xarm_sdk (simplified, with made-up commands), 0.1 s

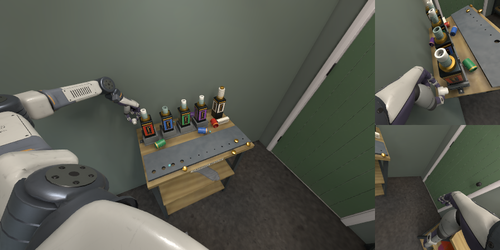R 427 -456 270, 0 0 -100, 100 0 0, 96, tips 15 -12 123, 21 106 124, 4 106 125, -13 107 122, -28 104 102. L 435 595 147, -21 -3 -98, -93 32 19, 11, tips 15 -28 125, 16 -63 126, 7 -45 62, -10 -42 56, -22 -41 51. Base. Head 32 44. Camera 120 44 642, 61 38 -69, 53 -85 0
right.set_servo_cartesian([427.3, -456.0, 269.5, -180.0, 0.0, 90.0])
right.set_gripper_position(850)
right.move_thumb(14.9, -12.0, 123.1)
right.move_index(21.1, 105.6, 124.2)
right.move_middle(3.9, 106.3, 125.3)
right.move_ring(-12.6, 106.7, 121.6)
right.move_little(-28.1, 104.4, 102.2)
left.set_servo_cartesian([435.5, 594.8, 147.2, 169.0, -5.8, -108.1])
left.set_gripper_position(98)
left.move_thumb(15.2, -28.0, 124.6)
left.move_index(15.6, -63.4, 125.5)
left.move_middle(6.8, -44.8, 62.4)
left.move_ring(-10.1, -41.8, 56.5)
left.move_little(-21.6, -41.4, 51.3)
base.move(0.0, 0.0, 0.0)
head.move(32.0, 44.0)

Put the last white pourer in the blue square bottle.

right.set_servo_cartesian([427.2, -456.0, 269.6, -180.0, 0.0, 90.0])
left.set_servo_cartesian([433.5, 584.9, 205.3, 170.5, 1.1, -107.4])
left.set_gripper_position(0)
left.move_thumb(16.1, -40.5, 121.6)
left.move_index(16.8, -52.8, 122.6)
left.move_middle(6.8, -45.2, 62.1)
left.move_ring(-10.5, -41.6, 56.8)
left.move_little(-21.2, -41.1, 51.8)
